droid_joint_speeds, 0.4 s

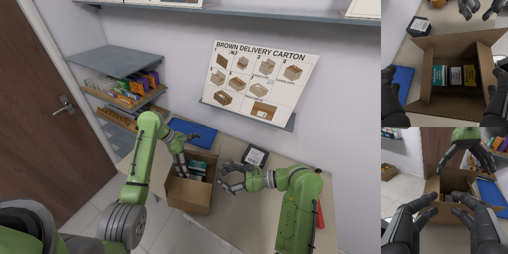R joints 12 -32 66 82 112 -131 58, 437 -50 242, 15 86 -48, 98 -7 19, 25, tips 18 -20 147, 18 20 147, -18 20 147, -18 -21 147. L joints 4 -18 87 46 86 -133 51, 525 86 229, 13 -57 -81, -98 6 -21, 126, tips 19 94 133, 18 -94 133, -18 -95 133, -18 95 134. Torso joints 787. Base. Camera 114 15 789, 72 14 -68, 19 -98 0

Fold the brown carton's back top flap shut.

[0.10, 0.42, -0.08, -0.70, 0.26, -0.02, -0.02, 0.56, 0.000, -0.045, 0.000, 0.000, 0.043, 0.000, 0.000, 0.042, 0.000, 0.000, -0.043, 0.000, -0.20, -0.02, -0.12, 0.09, -0.39, -0.10, 0.16, 0.00, 0.000, 0.004, -0.005, 0.000, 0.000, 0.000, 0.000, 0.000, 0.000, 0.000, 0.000, 0.000, -0.001, 0.000, 0.000, 0.000]
